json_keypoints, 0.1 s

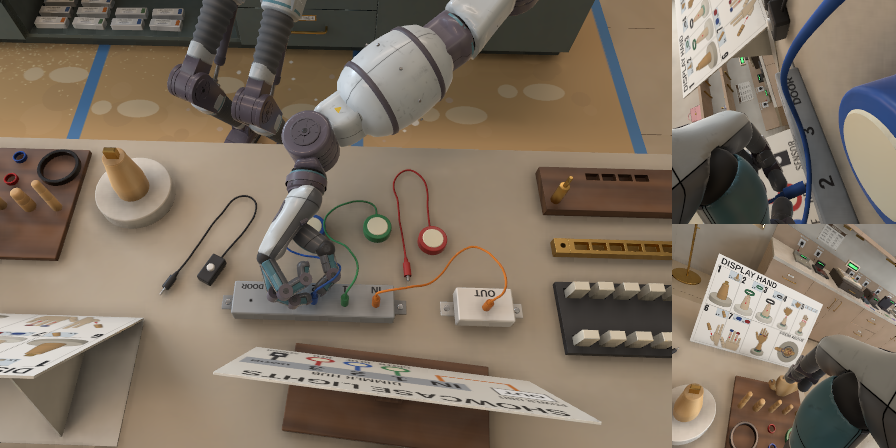R 597 72 322, 0 0 -100, 100 0 0, 119, tips 21 -14 152, 30 130 154, 6 130 155. L 732 606 64, 53 79 -31, -84 54 -7, 0, tips 24 -42 133, 27 -70 135, 9 -54 93. Camera 975 750 820, -44 -20 -88, -42 91 0
{"right": {"points": [596.8, 72.0, 442.1, 527.2, 72.1, 322.2, 666.2, 72.0, 322.0], "thumb": [21.3, -13.5, 151.9], "index": [30.0, 129.6, 153.6], "middle": [5.7, 130.3, 154.5]}, "left": {"points": [668.9, 510.4, 100.5, 723.8, 611.0, 63.2, 740.9, 600.1, 64.6], "thumb": [24.2, -41.5, 133.5], "index": [27.4, -70.3, 135.4], "middle": [8.8, -54.2, 92.6]}}

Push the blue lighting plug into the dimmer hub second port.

{"right": {"points": [596.7, 72.1, 442.1, 527.1, 72.1, 322.2, 666.1, 72.1, 322.0]}, "left": {"points": [668.6, 510.3, 100.5, 723.4, 610.8, 63.1, 740.7, 599.8, 64.5], "thumb": [24.3, -45.5, 133.5], "index": [26.4, -70.3, 135.4], "middle": [8.7, -54.2, 92.7]}}
